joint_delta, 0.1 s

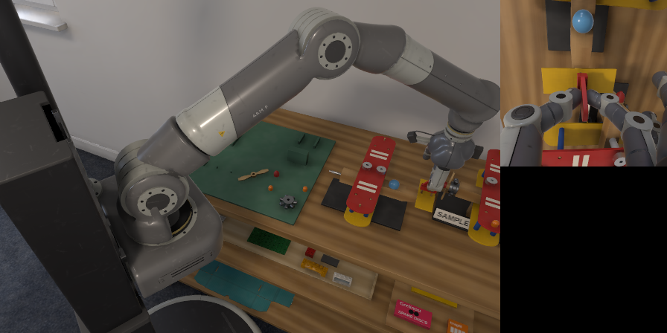R joints 12 52 -10 68 -1 66 -75, 744 -187 927, 10 7 -99, 85 51 12, 0, tips 0 -13 175, 30 95 176, 0 10 178, -30 95 176. Torso joints 773. Base. Camera -50 -518 1636, 40 63 -67, 84 -55 -2

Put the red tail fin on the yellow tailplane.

R501504501501503493501499t500510495i500500500m500484493r500500500
